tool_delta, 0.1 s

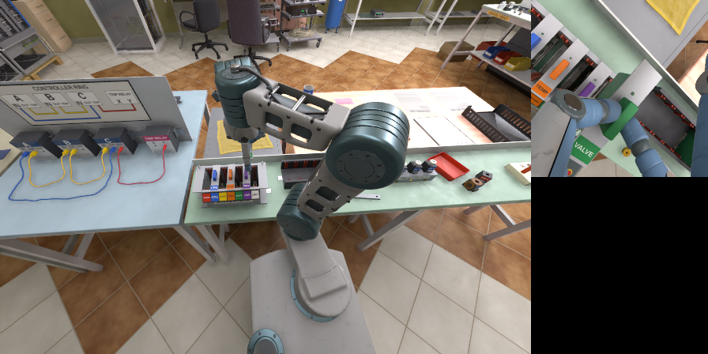R -61 426 466, -1 93 36, 100 -1 6, 5, tips 0 -11 156, 109 0 150, 0 13 156, -97 0 156. Base. Camera 738, 0 81 59, 100 0 0

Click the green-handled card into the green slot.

R490463499500500500495t500527480i500500500m500460466r500500500 B500500500
